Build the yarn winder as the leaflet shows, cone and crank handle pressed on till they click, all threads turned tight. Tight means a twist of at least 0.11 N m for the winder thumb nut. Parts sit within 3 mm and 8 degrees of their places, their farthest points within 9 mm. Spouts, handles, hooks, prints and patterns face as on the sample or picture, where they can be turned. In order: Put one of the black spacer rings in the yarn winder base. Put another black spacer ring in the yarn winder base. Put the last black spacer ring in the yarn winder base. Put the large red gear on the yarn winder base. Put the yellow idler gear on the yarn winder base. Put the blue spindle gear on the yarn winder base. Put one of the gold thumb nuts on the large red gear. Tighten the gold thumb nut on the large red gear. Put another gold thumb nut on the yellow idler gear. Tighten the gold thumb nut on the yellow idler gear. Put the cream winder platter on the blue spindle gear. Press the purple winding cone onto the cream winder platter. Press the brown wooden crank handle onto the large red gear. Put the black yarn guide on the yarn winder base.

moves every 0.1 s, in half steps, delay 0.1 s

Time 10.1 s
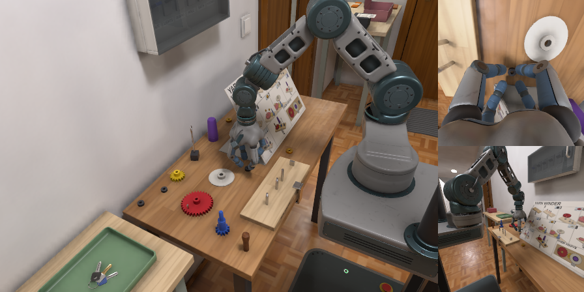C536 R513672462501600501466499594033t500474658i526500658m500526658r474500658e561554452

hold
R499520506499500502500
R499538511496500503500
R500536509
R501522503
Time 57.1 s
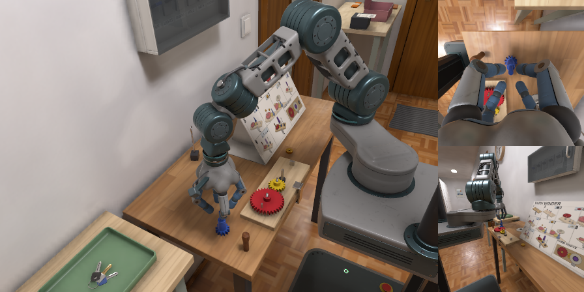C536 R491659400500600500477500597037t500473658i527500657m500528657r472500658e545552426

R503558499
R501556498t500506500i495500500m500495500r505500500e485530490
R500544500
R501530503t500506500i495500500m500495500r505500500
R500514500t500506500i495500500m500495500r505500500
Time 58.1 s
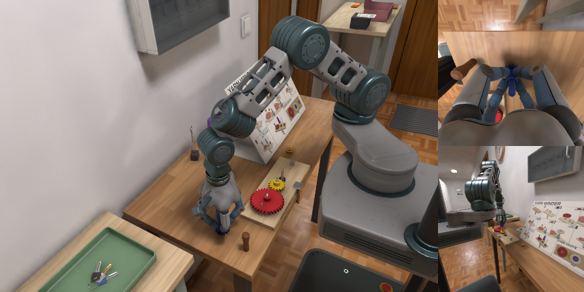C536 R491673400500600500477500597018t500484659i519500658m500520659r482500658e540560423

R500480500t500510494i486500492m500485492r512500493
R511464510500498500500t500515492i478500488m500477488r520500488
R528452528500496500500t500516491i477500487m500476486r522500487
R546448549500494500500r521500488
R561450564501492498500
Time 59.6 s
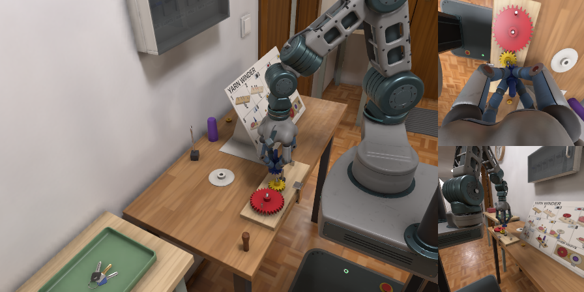C536 R535654439499600500459500591015t500485657i517500657m500519657r484500657e585539442

R526504520501498498500
R510502507
hold
R500500500
hold
R500500500500498500500
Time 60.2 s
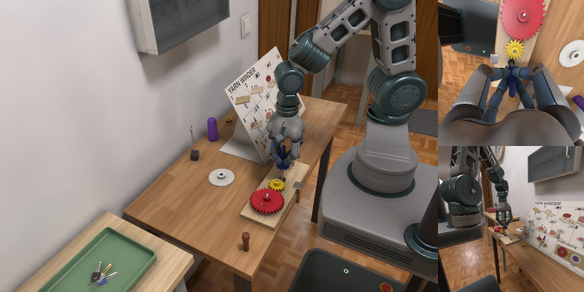C536 R539654443500600500457500590015t500485657i517500657m500519657r484500657e590538443

R500506500500490500500
R501514498500484500500
R501524498500488500500
R500532500
R500538500
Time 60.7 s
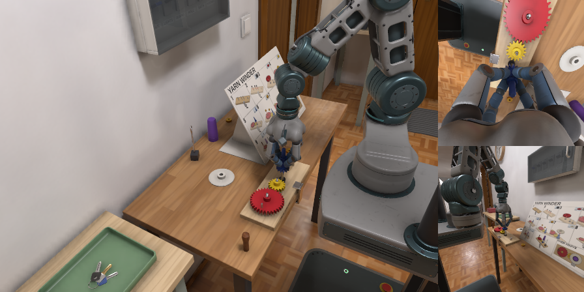C536 R540657443500600500450500587015t500485657i517500657m500519657r484500657e588538443

R500538500
R500534500
R500528500
R500516500
R502506501
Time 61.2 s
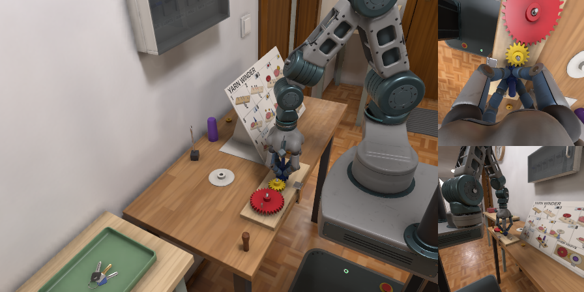C536 R539667443500600500450500587015t500485657i517500657m500519657r484500657e579541443

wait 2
R500502500t500511495i483501491m501482491r516501492
R500504500t500504498i494500497m500494497r506500497
Rt500499500i501500500m500501500r499500500
Rt500497500i503500500m500503500r497500500
Rt500495500i505500500m500505500r495500500
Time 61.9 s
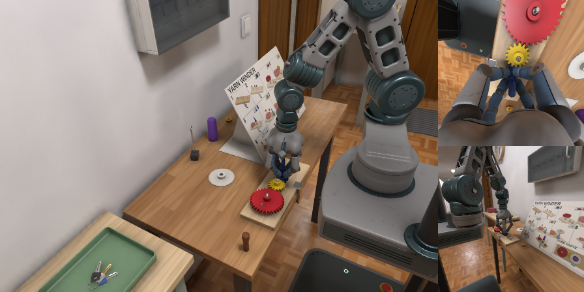C536 R540667443500600500450500587019t500483658i519500657m500521658r482500657e579541443

Rt500489500i510500500m500509500r490500500
Ri508500500m500507500r493500500
Rt500494500i504500500m500503500
Rt500499500
Ri499500500m500499500
Rm500499500
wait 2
R500486500
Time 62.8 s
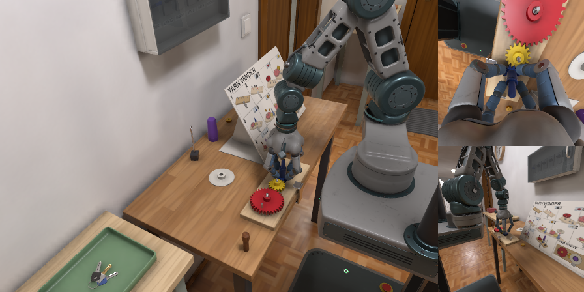C536 R540667443500600500450500587035t500473658i527500657m500527658r474500657e579542443

R500468500
R500440500
R500422500
R503424508500502500500
R508444523501504498500t500499500i502500500m500501500r498500500
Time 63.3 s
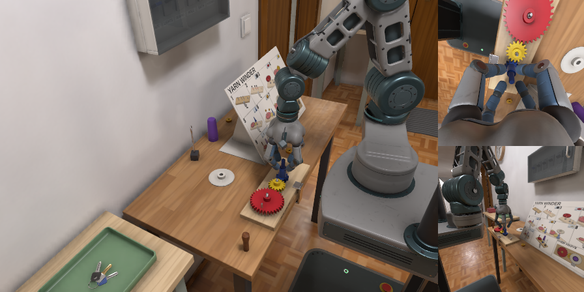C536 R540654443499600500450500587035t500473658i526500657m500527658r474500657e592537443

R516476551501510498500
R522504577500514500500i501500500
R528524592500518500500
R530536597500518500500
R530542597501518498500
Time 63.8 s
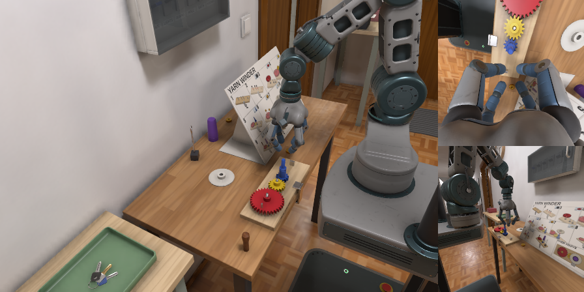C536 R544651457500600500459500591036t500473658i528500657m500527658r472500657e595537446

R529546595501518498500
R528550589502516501500e479526543
R525554577502514501500e481532544
R518546552502512501500
R508534527502508501500
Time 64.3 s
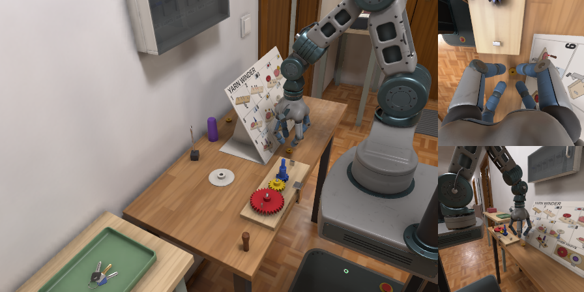C536 R552665482500600499474501597036t500472658i528500657m500528658r472500657e588544458

R502518510502504501500
hold
hold
hold
hold
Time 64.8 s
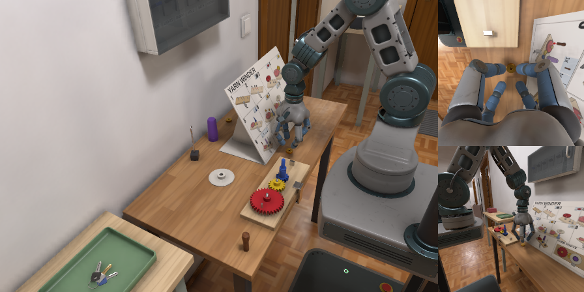C536 R553669484500600500477500597036t500472658i528500657m500528658r472500657e587545460

R500512500
R500526500
R498534499
R498532499
R500526500
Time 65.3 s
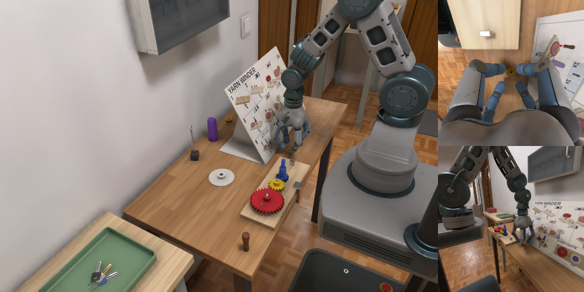C536 R552675484500600500476500597036t500472658i528500657m500528658r472500657e583548462

R500520500t500505500i495500500m500495500r504500500
R500518500
R500518500t500506500i495500500m500495500r504500500
R500512500t500506500i495500500m500495500r504500500
R501506498t500506500i495500500m500495500r504500500
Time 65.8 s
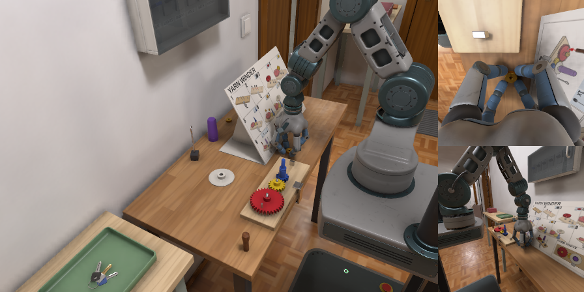C536 R552679484500600500476500597025t500479658i522500657m500522658r476500657e580550464

Rt500505500i495500500m500495500r504500500
Rt500501500i495500500m500500499r504500501
Rt500500499i500500499m500500499r504500500
R502504501t500504498i496500498m500494498r503500499
R501502503t500507497i491500496m500489496r507500496
R499492502t500510496i486500494m500485494r510500494
